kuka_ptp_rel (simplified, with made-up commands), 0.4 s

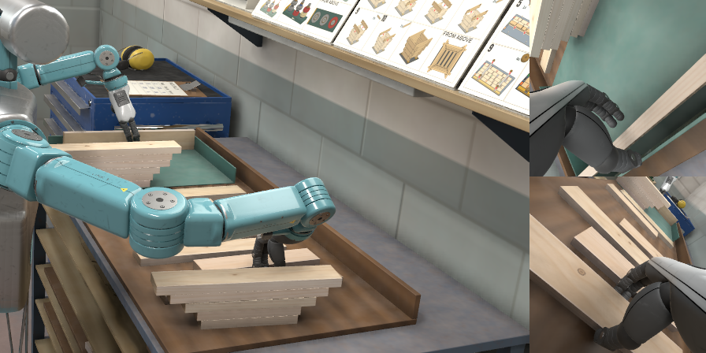R joints 88 57 -68 64 116 -91 -83, 546 -380 28, 0 0 -100, 0 100 0, 52, tips 15 13 124, 21 80 125, 4 80 125. L joints 64 78 -35 93 89 -84 -82, 512 506 74, 33 45 -83, -16 89 42, 50, tips 15 -13 125, 21 -77 125, 4 -77 126. Torso joints 203. Base. Camera -123 -1660 696, 42 85 -31, 90 -42 10

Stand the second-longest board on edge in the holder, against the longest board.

R: PTP_REL {A1 0.32, A2 0.02, A3 0.12, A4 0.12, A5 -0.01, A6 -0.31, A7 0.33}
R: GRIP(37.0)
R: SET_thumb({thumb_x 0.2, thumb_y 4.5, thumb_z -2.2})
R: SET_index({index_x -0.1, index_y -3.9, index_z -1.6})
R: SET_middle({middle_x 0.0, middle_y -4.3, middle_z -1.5})
L: PTP_REL {A1 1.91, A2 -2.64, A3 -4.08, A4 9.61, A5 -18.35, A6 -5.25, A7 12.83}
L: GRIP(61.7)
L: SET_thumb({thumb_x -0.1, thumb_y -1.3, thumb_z 0.1})
L: SET_index({index_x 0.0, index_y -1.9, index_z 0.0})
L: SET_middle({middle_x 0.0, middle_y -2.5, middle_z 0.0})
